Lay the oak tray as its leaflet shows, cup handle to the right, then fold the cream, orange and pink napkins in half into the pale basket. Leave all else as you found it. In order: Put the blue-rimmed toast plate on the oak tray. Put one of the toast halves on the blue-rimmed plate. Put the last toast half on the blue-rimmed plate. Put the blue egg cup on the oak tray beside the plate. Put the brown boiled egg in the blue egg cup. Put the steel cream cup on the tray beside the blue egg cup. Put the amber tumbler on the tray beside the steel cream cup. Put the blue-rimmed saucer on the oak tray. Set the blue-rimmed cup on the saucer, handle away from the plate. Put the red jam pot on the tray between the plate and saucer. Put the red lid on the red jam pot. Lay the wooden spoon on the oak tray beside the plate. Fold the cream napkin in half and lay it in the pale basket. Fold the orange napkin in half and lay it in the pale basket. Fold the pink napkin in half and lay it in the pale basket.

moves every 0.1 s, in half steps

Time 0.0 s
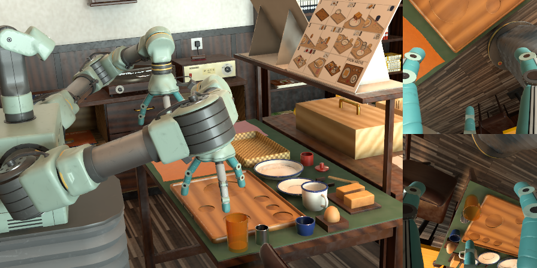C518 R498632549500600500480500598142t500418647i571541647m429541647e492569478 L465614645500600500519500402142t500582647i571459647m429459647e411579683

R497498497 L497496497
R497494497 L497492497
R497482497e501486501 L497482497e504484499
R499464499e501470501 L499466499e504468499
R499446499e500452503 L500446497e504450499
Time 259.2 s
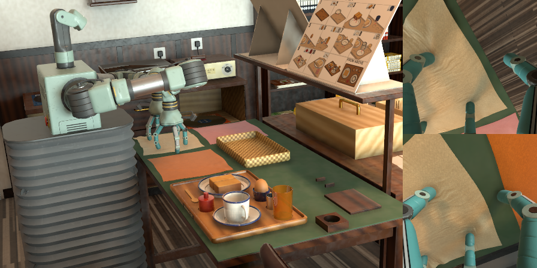C518 R462672763501600496431498427099t500436648i544526647m451528647e485590703 L448672810499600504471496596118t500567647i559467646m442467646e408625863

Rt500517499i484491497m521488497 Lt500497499m504501500
Rt500515498m510494498 L499502499t500496499
Rt500496498i522512501m479512501 Lt500496501i490505501m509505501
Rt500488499i525514502m475515502 Lt500499500i496502500m503502500
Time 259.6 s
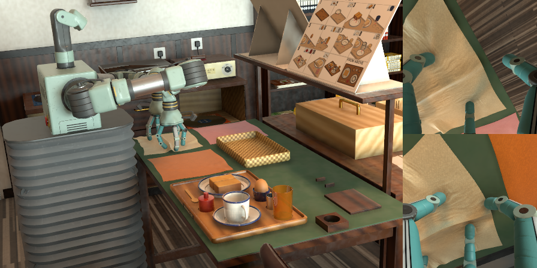C518 R462673763501600496432498427067t500449646i532518645m468518646e485590704 L448672810499600503471496596115t500563646i558467646m443467646e408625863

Rt500484499i523513501m478513501 Lt500496501i490505501m509505501
Rt500492500m481511500 Lt500503500i498500501m502501501
R499498499500500500500t500499501m484510499 L499498499500500500500t500499500i493503501m506503501
Rt500502501m485509499 Lt500493500i484508501m515508501
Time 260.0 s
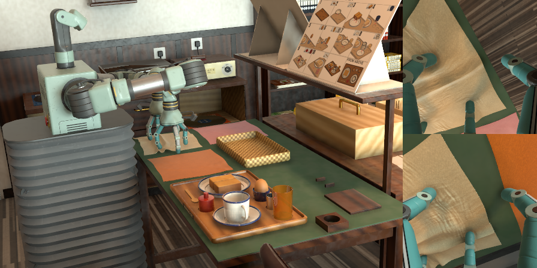C518 R462672763500600496431497427108t500435646i554531647m449529647e485590703 L448672809499600503472497596112t500563647i556468646m444468646e408625863

Rm488507498 Lt500484500i476513500m523513500
Rm498501499 Lt500484500i476513499m523513499
Rm504497500 Lt500486499i480511497m520512497
Rt500501500m507496501 Lt500506500i509495500m491495500
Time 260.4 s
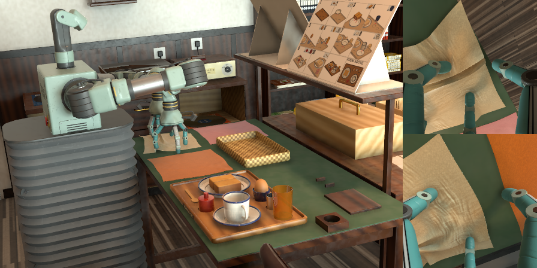C518 R462672763500600496431497427114t500436647i555531646m440535646e485590703 L448672809499600503471497596065t500546647i533481646m467481646e408625863

Lt500517500i524486500m475486500
Rt500502500 Li524486501m475486501
Rt500501500 Li521488499m479488499
Li514492499m487492498
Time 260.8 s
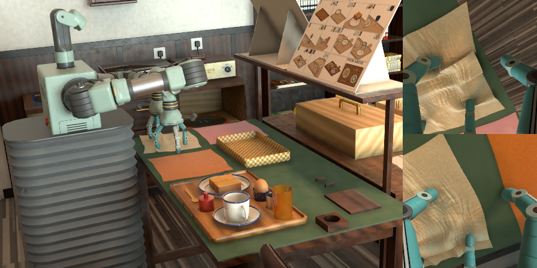C518 R462672763501600496431497427110t500438647i555531646m445532646e485590703 L448672810499600503471497596107t500562647i552470647m445469647e408625863

Rt500499500 Li511494498m495497499
Lm502501500
Li503498499m505503501
Li495503501m506503501
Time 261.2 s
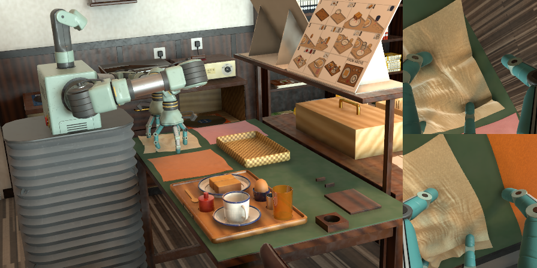C518 R462672763500600496431497427110t500437647i555531646m445532647e485590703 L448673809499600503471497596118t500563647i562464645m441466646e408625863

Li493504502m505503501
R499496499 L499496499m505503501
R499490499 L499490499m505503501
R499482499 L499484499i496502500
